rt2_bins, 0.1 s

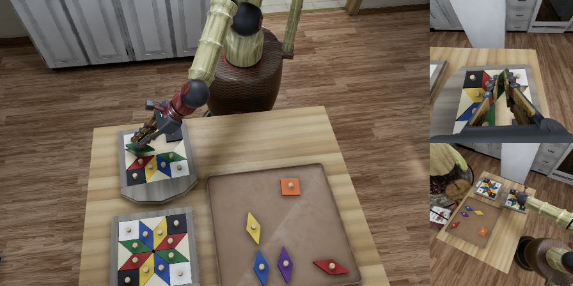R 584 -310 86, 22 -68 -70, -95 -31 0, 13. Base. Camera 1160 16 1025, -54 -7 -84, -11 99 -1

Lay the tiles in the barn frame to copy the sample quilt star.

0 128 127 127 128 128 128 255 128 128 128
